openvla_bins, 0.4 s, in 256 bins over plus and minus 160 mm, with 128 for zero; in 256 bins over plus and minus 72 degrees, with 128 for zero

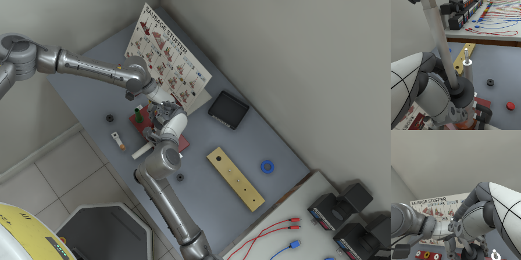R -109 -76 1052, -52 -46 72, 81 -54 23, 0, tips 18 45 133, 17 63 136, 7 49 68, -11 47 60. L -121 -29 1210, -13 67 73, -98 -20 0, 56, tips 13 -14 134, 28 -85 135, 7 -86 135, -11 -47 60. Base. Camera 1340, 7 -31 -95

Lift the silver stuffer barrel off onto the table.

129 121 108 128 128 128 0 128 128 128 128 128 128 128 128 128 128 128 128 128 128 128 128 128 128 101 128 128 128 128 128 128 128 128 128 128 128 128 128 128 128
